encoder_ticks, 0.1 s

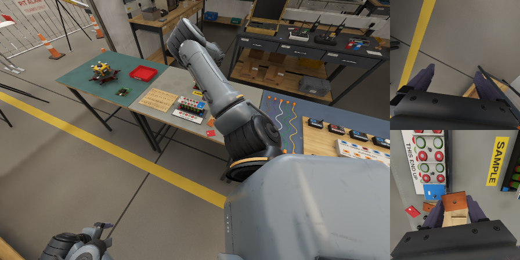R joints 121 46 103 85 55 24 -38, 146 -764 125, 0 -1 -100, -14 -99 1, 53. L joints 28 -8 -29 79 22 -108 9, 533 30 20, 0 0 -100, 0 100 0, 94. Torso joints 442. Base. Head -85 55. Camera 166 -72 715, 5 -57 -82, -100 -8 0
3426,2569,3218,3018,2675,2315,1612,53,2363,1956,1718,2945,2296,818,2145,94,442,0,0,2048,1077,2677

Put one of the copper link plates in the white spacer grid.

3433,2509,3257,3051,2642,2326,1720,44,2363,1955,1718,2945,2296,818,2145,94,442,0,0,2048,1078,2676
